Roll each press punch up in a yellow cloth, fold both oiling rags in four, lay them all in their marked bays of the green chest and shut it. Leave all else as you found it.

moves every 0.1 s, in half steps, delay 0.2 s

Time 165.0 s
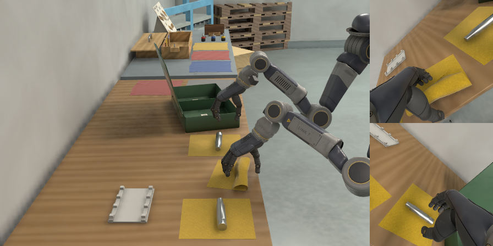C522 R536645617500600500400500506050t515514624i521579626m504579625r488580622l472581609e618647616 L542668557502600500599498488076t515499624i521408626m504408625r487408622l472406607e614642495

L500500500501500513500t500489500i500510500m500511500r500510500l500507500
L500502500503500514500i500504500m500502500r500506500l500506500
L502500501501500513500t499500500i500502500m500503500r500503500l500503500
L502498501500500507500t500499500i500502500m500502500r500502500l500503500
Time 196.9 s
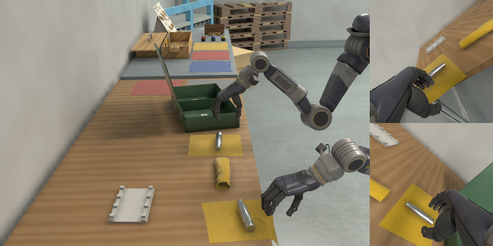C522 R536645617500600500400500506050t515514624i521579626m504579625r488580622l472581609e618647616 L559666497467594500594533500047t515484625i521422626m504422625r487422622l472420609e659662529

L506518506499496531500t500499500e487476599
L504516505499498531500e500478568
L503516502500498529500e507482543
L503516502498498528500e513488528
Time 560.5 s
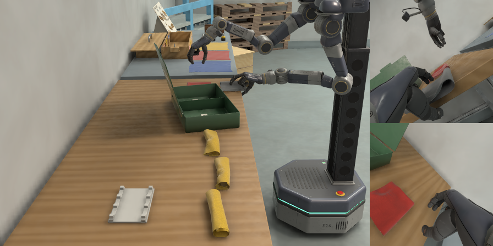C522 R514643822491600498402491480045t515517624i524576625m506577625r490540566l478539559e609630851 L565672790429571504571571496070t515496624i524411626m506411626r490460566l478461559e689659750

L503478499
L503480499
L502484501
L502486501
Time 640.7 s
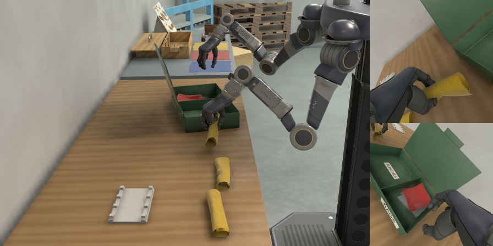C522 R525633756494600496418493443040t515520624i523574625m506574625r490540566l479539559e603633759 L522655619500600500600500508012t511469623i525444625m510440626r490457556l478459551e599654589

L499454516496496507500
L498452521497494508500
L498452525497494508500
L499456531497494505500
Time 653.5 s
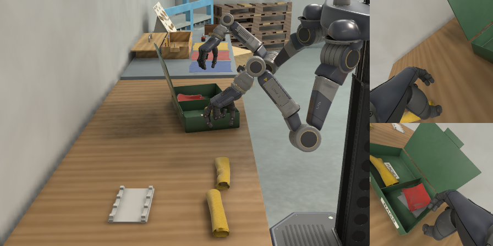C522 R525633756494600496418493443040t515520624i523574625m506574625r490540566l479539559e603633759 L528644597498600500600502508057t515489625i523417625m507417625r490460566l479461559e601653583

L500508425500504500500
L500506425
L498506424501502498500
L498508424501504498500
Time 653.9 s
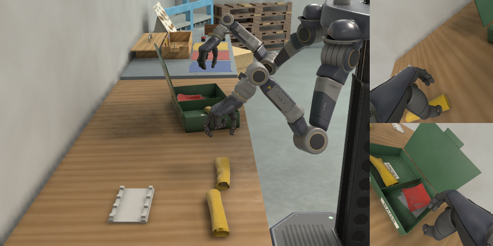C522 R525633756494600496418493443040t515520624i523574625m506574625r490540566l479539559e603633759 L527646581498600500600502506057t515489625i523417625m507417625r490460566l479461559e604653579

L498510427
L500512432498502499500
L501522445498502499500
L500532461
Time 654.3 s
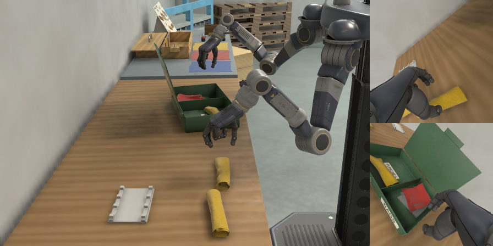C522 R525632756494600496418493443040t515520624i523574625m506574625r490540566l479539559e603633759 L526648565500600500600500504057t515489625i523417625m507417625r490460566l479461559e605651575

L501536477
L501532488
L502524494
L502516497
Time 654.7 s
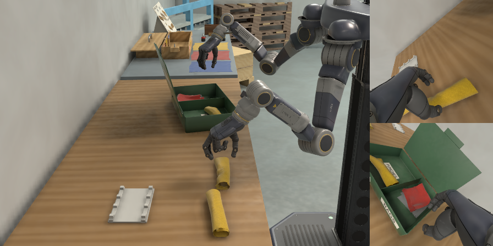C522 R525632756494600496418493443040t515520624i523574625m506574625r490540566l479539559e603633759 L526655559500600500600500503057t515489625i523417625m507417625r490460566l479461559e608653576

L502508497
hold
hold
hold
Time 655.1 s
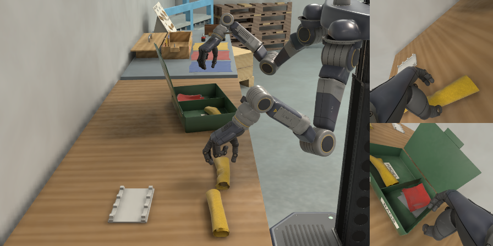C522 R525632756494600496418493443040t515520624i523574625m506574625r490540566l479539559e603633759 L526658558500600500600500503057t515489625i523417625m507417625r490460566l479461559e609654577

L502514501
L504528501
L504538501
L503540499
L503534499
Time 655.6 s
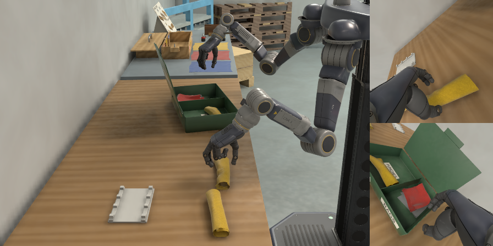C522 R525632756494600496418493443040t515520624i523574625m506574625r490540566l479539559e603633759 L526662558500600500600500503057t515489625i523417625m507417625r490460566l479461559e611655580

L504524501
L504514501
L503504499
hold
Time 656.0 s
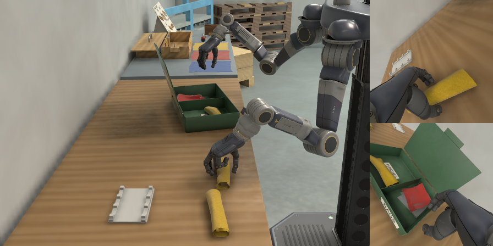C522 R525632756494600496418493443040t515520624i523574625m506574625r490540566l479539559e603633759 L527669558500600500600500503057t515489625i523417625m507417625r490460566l479461559e614657582

hold
Lt500494500i500505500m500505500
hold
Lt500494500i500505500m500505500
Lt500496500i500505500m500505500
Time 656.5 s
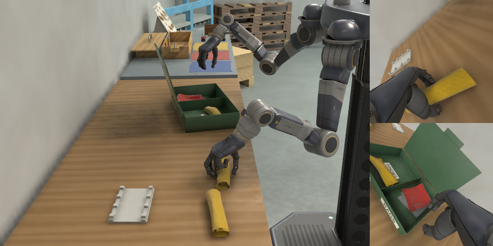C522 R525632756494600496418493443040t515520624i523574625m506574625r490540566l479539559e603633759 L527669558500600500600500503050t515485625i523421625m507421625r490460566l479461559e614657582

Lt500496500i500505500m500505500
Lt500496500i500505500m500505500
Lt500496500i500505500m500505500
Lt500496500i500505500m500505500
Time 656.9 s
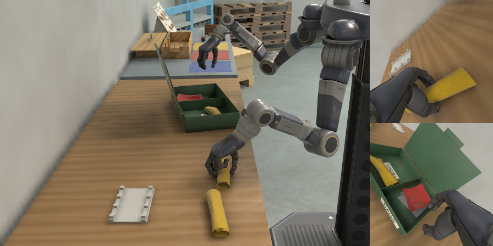C522 R525632756494600496418493443040t515520624i523574625m506574625r490540566l479539559e603633759 L527669558500600500600500503039t515481625i523427626m507427625r490460566l479461559e614657582

Lt500495500i500505500m500505500
Lt500495500i500506500m500505500
Lt500495500i500506500m500506500
Lt500495500i500506500m500506500
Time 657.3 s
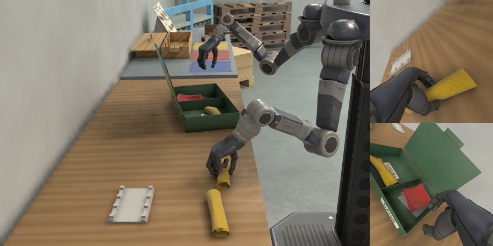C522 R525633756494600496418493443040t515520624i523574625m506574625r490540566l479539559e603633759 L526669558500600500600500503027t515475625i524433626m507433626r490460566l479461559e614657582

Lt500494499i500507499m500506499
Lt500497499i500508499m500507499
Li500508499m500508499
Li499502499
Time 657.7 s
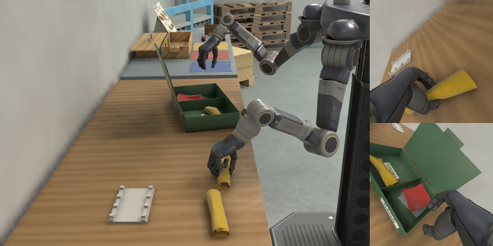C522 R525633756494600496418493443040t515520624i523574625m506574625r490540566l479539559e603633759 L527669558500600500600500503025t515477625i524438626m507436626r490460566l479461559e614657582

Lt500496499
Lt501483496i498508497m499508496r500500499l500500499
Lt503471491i498515495m498514493r500500497l500500497
Lt504461485i497520493m498519490
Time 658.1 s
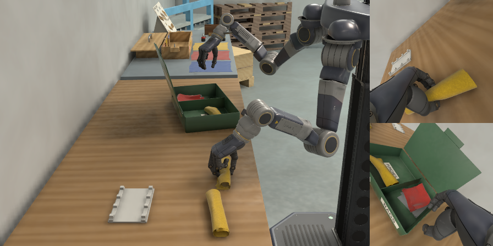C522 R525632756494600496418493443040t515520624i523574625m506574625r490540566l479539559e603633759 L527669558500600500600500503024t514478625i524439625m507438627r490460566l479461559e614657582

Lr500500497l501499497
Lt504463486r500500497l501499498
Lr500500497l501499498
Lr500500497l500500498
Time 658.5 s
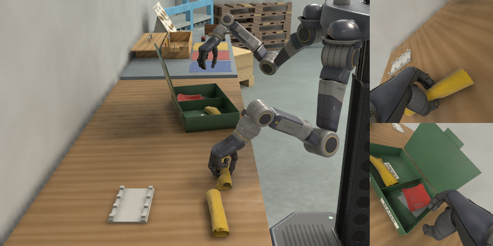C522 R525632756494600496418493443040t515520624i523574625m506574625r490540566l479539559e603633759 L527669558500600500600500503020t515474624i524440626m505439626r490460562l479460556e614657582

Lt504464486r500500497l500500498
Li497519492l500500498
Lr500499498l500499498
hold
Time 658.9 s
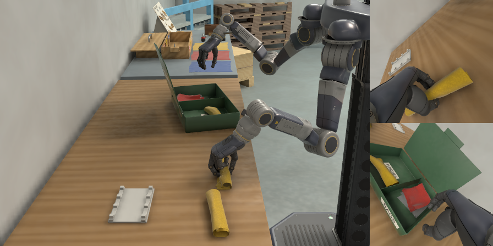C522 R525632756494600496418493443040t515520624i523574625m506574625r490540566l479539559e603633759 L527669558500600500600500503020t515474624i524441626m505439626r490460559l479460553e614657582

Li495518493l500499499
Lr499499499l500499499
hold
Lr500499499
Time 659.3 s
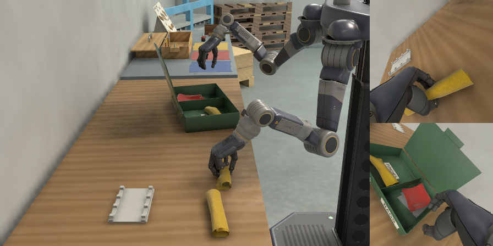C522 R525632756494600496418493443040t515520624i523574625m506574625r490540566l479539559e603633759 L527669558500600500600500503018t514473624i524441625m505440625r490459557l478458551e614657582

Lr500498499
hold
L503494499
hold
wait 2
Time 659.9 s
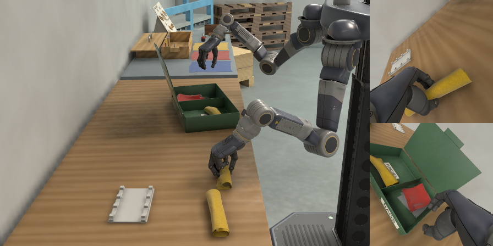C522 R525632756494600496418493443040t515520624i523574625m506574625r490540566l479539559e603633759 L527669558500600500600500503017t514473624i524441626m505440625r490457556l478458551e614657582

hold
L502478501
L502460501e487490477
L500446500m500518491
L503440499
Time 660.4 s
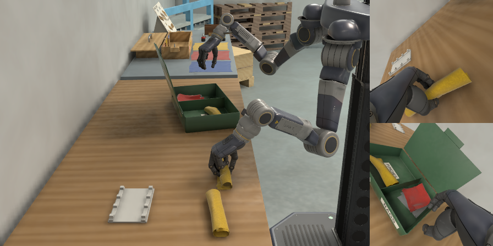C522 R525632756494600496418493443040t515520624i523574625m506574625r490540566l479539559e603633759 L527667558500600500600500503017t515472624i524442625m505440625r490457556l478458551e613656580

L503448499
L503464499i497518493
L502480501
Lt504465486
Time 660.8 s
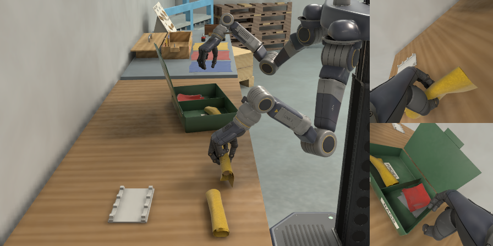C522 R525632756494600496418493443040t515520624i523574625m506574625r490540566l479539559e603633759 L527656558500600500600500503017t515472624i524442625m508440626r490457556l478458551e609653576

hold
Lm497519491
hold
hold
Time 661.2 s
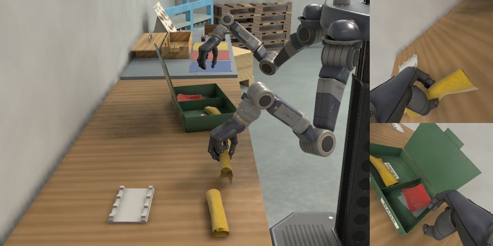C522 R525632756494600496418493443040t515520624i523574625m506574625r490540566l479539559e603633759 L526655558500600500600500503016t514473624i525443625m508439626r490457556l478458551e608653575

hold
L503498499
hold
hold
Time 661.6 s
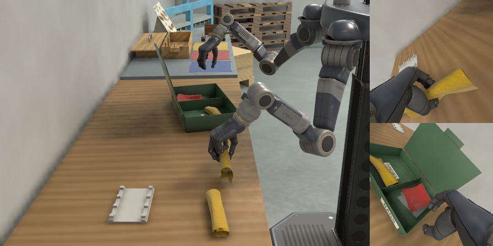C522 R525632756494600496418493443040t515520624i523574625m506574625r490540566l479539559e603633759 L526655558500600500600500503016t514473624i525443625m506440626r490457556l478458551e608653576

hold
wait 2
L502490508
L502482516
L501474524499498502500
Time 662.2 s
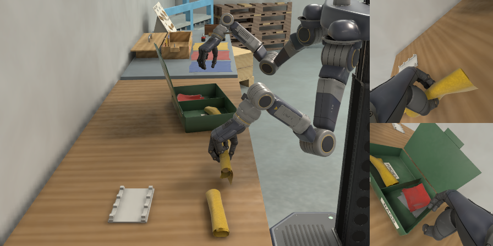C522 R525632756494600496418493443040t515520624i523574625m506574625r490540566l479539559e603633759 L527655558500600500600500503016t514473624i525443625m506440626r490457556l478458551e608653576

L500468532498498503500
L499460540496498502500
L499456548496496502500
L500454550498496503500
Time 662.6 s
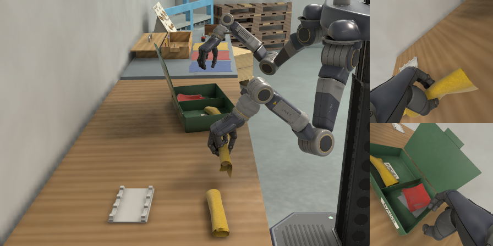C522 R525632756494600496418493443040t515520624i523574625m506574625r490540566l479539559e603633759 L526650564499600499600501504016t514472624i525443625m506440626r490457556l478458551e606652576

L499456552498496503500
L497462555498496503500
L496466560498496503500
L495472562498498503500
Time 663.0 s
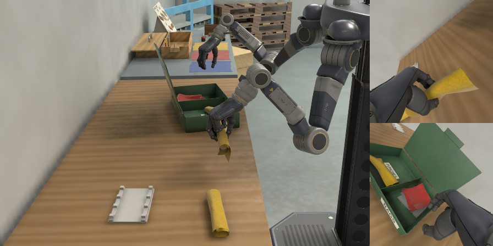C522 R525632756494600496418493443040t515520624i523574625m506574625r490540566l479539559e603633759 L525641576496600497600504507016t514472624i525443625m506440626r490457556l478458551e601651577

L494480563497498501500
L491486564497496501500
L490490565499496502500
L490492565499498502500e476492515
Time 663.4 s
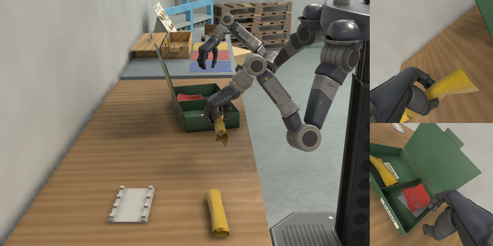C522 R525633756494600496418493443040t515520624i523574625m506574625r490540566l479539559e603633759 L523637591495600495599506510016t514473624i525443625m506440626r490457556l478458551e595649580

L493494565499498502500e477490513
L491494564499496502500e473490518
L491494564499496502500e473490523
L490494565496498502500e472488524
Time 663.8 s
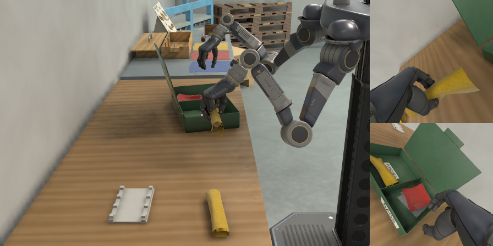C522 R525633756494600496418493443040t515520624i523574625m506574625r490540566l479539559e603633759 L521636604494600494599507512016t514473624i525443625m506440626r490457556l478458551e590647584

L490494565498498503500e472486524
L490496565499496502500
L491494564
L491494564499498502500
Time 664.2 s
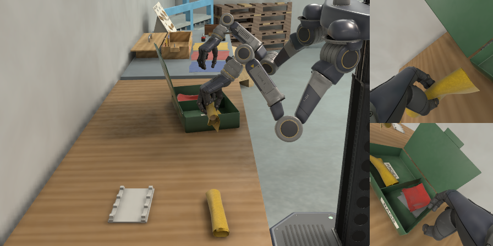C522 R525633756494600496418493443040t515520624i523574625m506574625r490540566l479539559e603633759 L518636618492599493599509514016t514472624i525443625m506440626r490457556l478458551e584644589

L491494564498496503500
L491496564
L491494564499498502500
L491494564499496502500
